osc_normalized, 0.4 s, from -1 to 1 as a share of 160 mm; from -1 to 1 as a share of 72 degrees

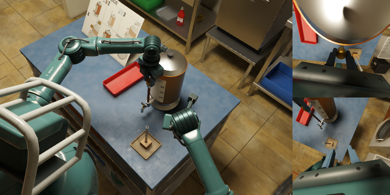R 456 -88 337, 33 27 -90, 64 -77 0, 40. L 554 183 250, 0 1 -100, -4 -100 0, 29. Base. Camera 75 -329 1120, 39 43 -82, 77 -64 3

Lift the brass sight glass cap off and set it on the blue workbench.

[0.000, 0.000, 0.000, 0.000, 0.000, 0.000, 0.27, 0.000, 0.000, 0.000, 0.001, -0.002, 0.647, 0.65, 0.000, 0.000, 0.000]
